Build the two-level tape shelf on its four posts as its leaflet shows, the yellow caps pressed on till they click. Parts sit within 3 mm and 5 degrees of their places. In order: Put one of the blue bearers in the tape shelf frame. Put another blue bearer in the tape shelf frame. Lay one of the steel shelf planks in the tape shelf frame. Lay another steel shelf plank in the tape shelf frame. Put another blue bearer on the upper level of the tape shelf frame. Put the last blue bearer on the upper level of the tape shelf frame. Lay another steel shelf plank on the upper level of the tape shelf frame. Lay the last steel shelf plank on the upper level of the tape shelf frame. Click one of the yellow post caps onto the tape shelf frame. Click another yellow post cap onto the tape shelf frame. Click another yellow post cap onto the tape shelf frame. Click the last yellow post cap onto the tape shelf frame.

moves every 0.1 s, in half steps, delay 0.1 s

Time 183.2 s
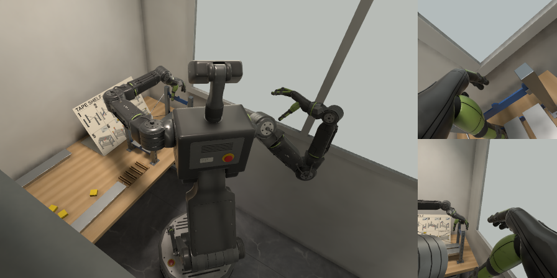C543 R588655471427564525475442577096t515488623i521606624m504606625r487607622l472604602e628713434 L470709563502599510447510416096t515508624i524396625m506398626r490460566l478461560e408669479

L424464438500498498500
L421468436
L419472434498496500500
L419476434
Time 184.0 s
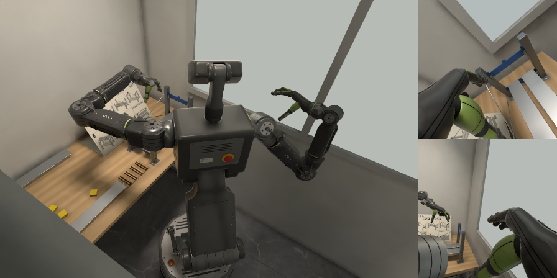C543 R588654471427564525475442577096t515488623i521606624m504606625r487607622l472604602e628713434 L434697534502599511451510413096t515512623i523396625m506393625r490460566l478461560e385664441

L417498434498494500500
L419502434498492500500
L419508434498488500500
L421512436498486498500
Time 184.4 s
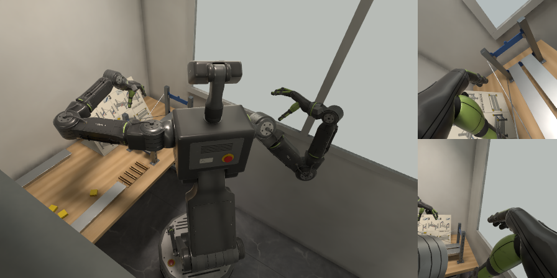C543 R588654471427564525475442577096t515488623i521606624m504606625r487607622l472604602e628713434 L416697520501599510456510411096t515512623i523396625m506393625r490460566l478461560e382663420

L419516436498482498500
L418520438498478500500
L420524438498476500500
L420526440498474500500
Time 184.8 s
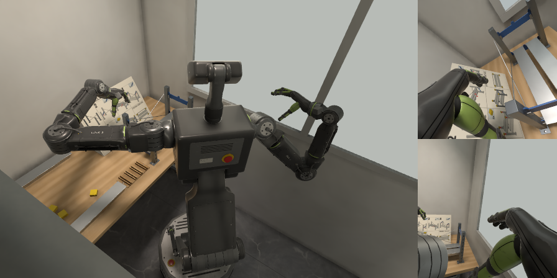C543 R588654471427564525475442577096t515488623i521606624m504606625r487607622l472604602e628713434 L398701505501600510470510405096t515512623i523396625m506393625r490460566l478461560e384661402

L420530440496472498500
L420532440496472498500
L422532442498470500500e520492447
L422534444498468500500e520498453
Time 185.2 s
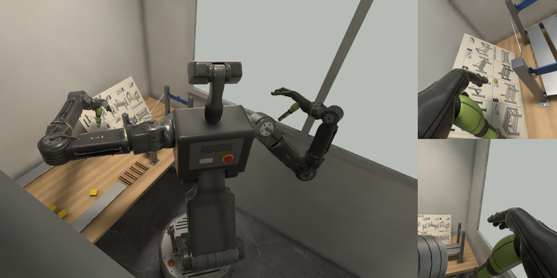C543 R588654470427564525475442577096t515488623i521606624m504606625r487607622l472604602e628713434 L380708492501600508491508401096t515512623i523396625m506393625r490460566l478461560e388659389

L422534444498468500500
L422536444496468500500
L422538442496466500500
L424540444498464500500
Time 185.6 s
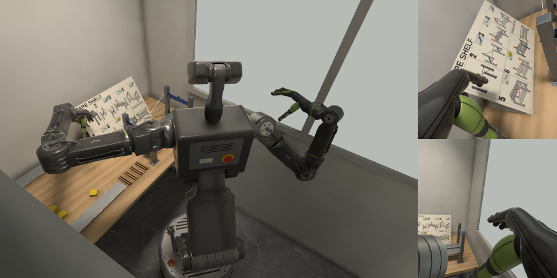C543 R588654470427564525475442577096t515488623i521606624m504606625r487607622l472604602e628713434 L365715480500600507513507401096t515512623i523396625m506393625r490460566l478461560e391658383

L426540444498466500500
L424542444496466498500
L424542446498464498500
L426546448498464500500
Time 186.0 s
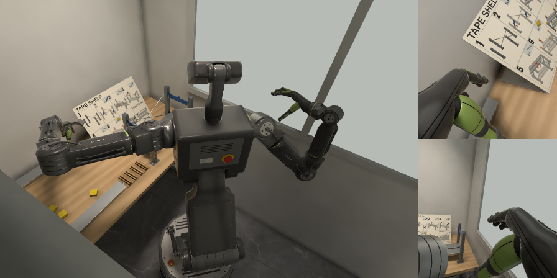C543 R588654470427564525475441577096t515488623i521606624m504606625r487607622l472604602e628713434 L345725466500600505542505409096t515512623i523396625m506393625r490460566l478461560e393656381

L426550448496466500500
L428552450496466500500
L431556453498464500500
L435560455498464500500
